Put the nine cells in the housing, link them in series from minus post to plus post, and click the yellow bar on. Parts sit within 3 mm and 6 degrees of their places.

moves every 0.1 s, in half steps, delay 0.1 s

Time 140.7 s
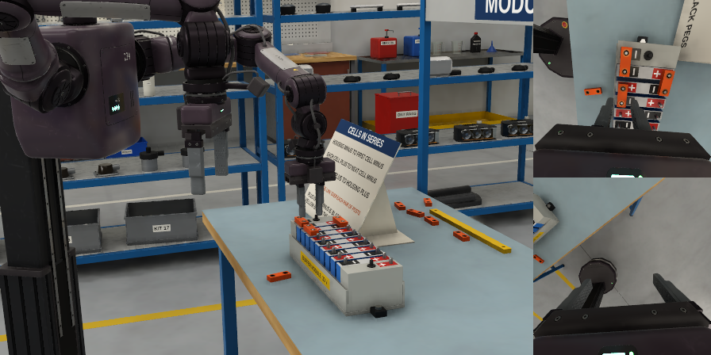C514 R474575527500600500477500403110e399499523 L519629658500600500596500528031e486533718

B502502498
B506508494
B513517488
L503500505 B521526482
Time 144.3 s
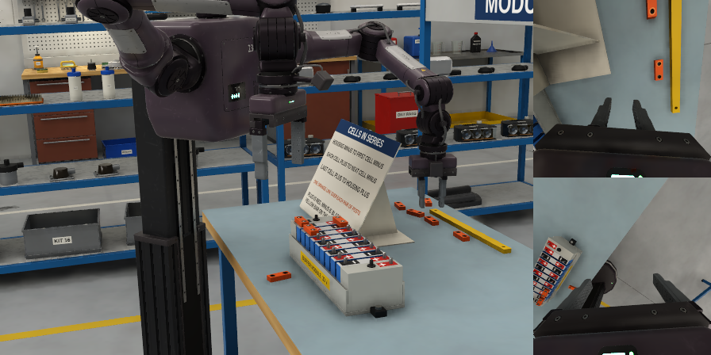C514 R501575545500600500448500414110e429498563 L598638698500600500600500502038e565535756

L499520618500496500500
L493520616500494500500
L489520617
L489520617502496498500
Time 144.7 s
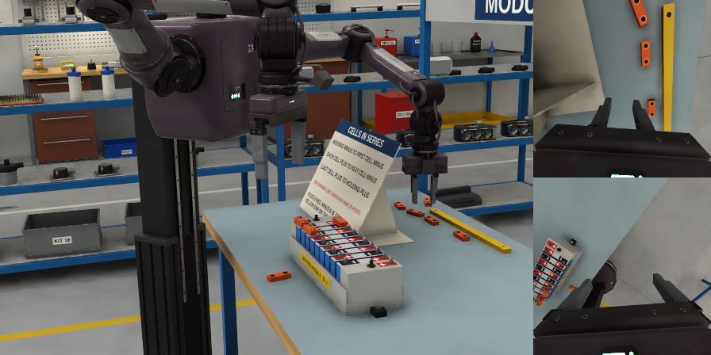C514 R501574545500600500448500414110e430498563 L597643727500600500600500505038e554537773

L489520617502496498500
L489518615500496500500
L489518615500496500500
L489520615500496500500
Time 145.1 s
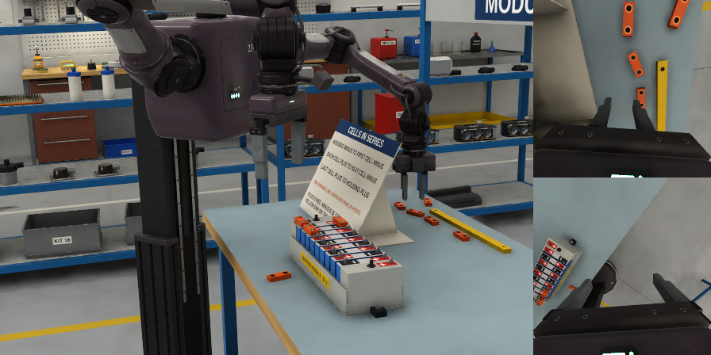C514 R501574545500600500448500414110e430498563 L595648753500600500600500508038e542539784

L489520615500496500500
L489516607500496500500
L490514595500496498500
L491510572
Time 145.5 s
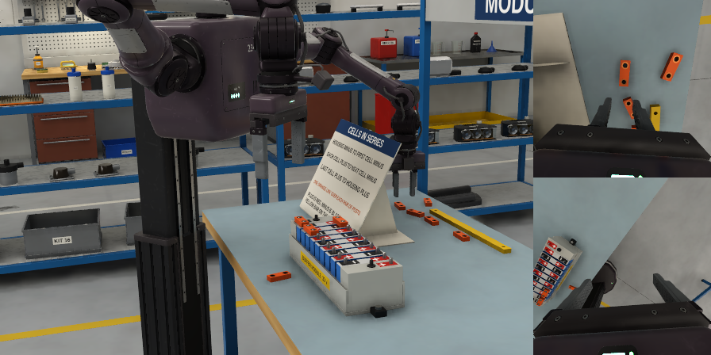C514 R501574545500600500448500414110e430498563 L593652775500600499599500511038e534539789

L494506548502498500500
L497502526
L498500508
hold
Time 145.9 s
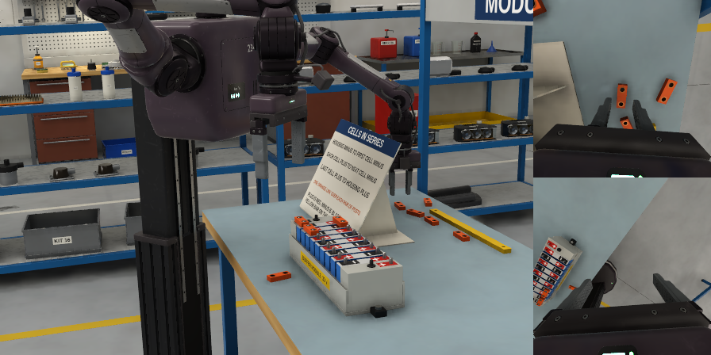C514 R502575545500600500448500414110e430498563 L593653780500600500599500512038e533539789

hold
hold
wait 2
L496498496
hold
